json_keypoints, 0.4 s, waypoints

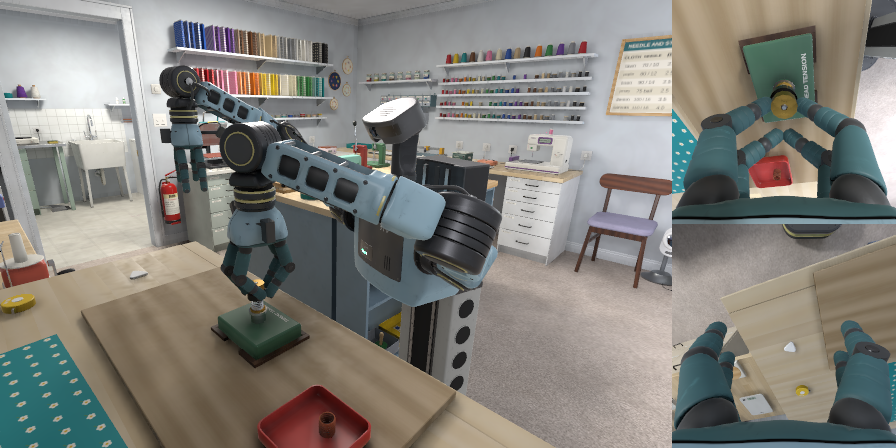R 522 -204 209, 0 0 -100, 0 100 0, 112, tips 19 -66 131, 19 66 131, -19 66 131, -19 -66 131. L 480 203 108, 0 0 -100, -99 -12 0, 20, tips 19 18 130, 19 -18 131, -19 -8 127, -19 6 127. Base. Camera 618 721 384, -44 -84 -31, -89 46 1
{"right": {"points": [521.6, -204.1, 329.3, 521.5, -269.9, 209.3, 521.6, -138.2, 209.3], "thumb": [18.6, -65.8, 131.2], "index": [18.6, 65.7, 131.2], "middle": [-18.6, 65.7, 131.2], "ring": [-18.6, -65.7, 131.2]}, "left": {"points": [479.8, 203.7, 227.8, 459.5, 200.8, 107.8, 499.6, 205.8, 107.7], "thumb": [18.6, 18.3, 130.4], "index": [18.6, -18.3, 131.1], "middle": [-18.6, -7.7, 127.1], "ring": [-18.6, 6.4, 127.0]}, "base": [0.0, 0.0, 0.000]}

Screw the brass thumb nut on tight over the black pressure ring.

{"right": {"points": [521.6, -204.6, 329.1, 521.7, -270.3, 209.1, 521.7, -138.6, 209.2]}, "left": {"points": [490.4, 202.1, 227.3, 477.9, 207.2, 107.4, 501.3, 196.5, 107.2], "thumb": [18.4, 10.2, 127.7], "index": [18.6, -5.2, 126.2], "middle": [-18.6, -5.9, 126.4], "ring": [-18.6, 5.5, 126.5]}}
